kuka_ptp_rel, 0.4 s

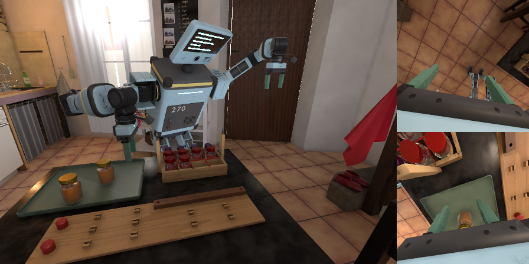R joints 106 76 -66 111 -91 100 -30, 450 -426 876, -1 0 -100, 89 -45 -1, 64. L joints 6 127 44 98 124 -96 32, 465 367 1080, 0 0 -100, 0 -100 0, 110. Torso joints 323. Base. Camera 1091 -543 1172, -79 51 -33, 55 84 -1

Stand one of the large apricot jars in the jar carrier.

R: PTP_REL {A1 -4.37, A2 14.57, A3 0.17, A4 0.98, A5 2.51, A6 -6.08, A7 -9.22}
L: PTP_REL {A1 -0.09, A2 0.04, A3 -0.01, A4 -0.10, A5 0.00, A6 0.03, A7 -0.06}
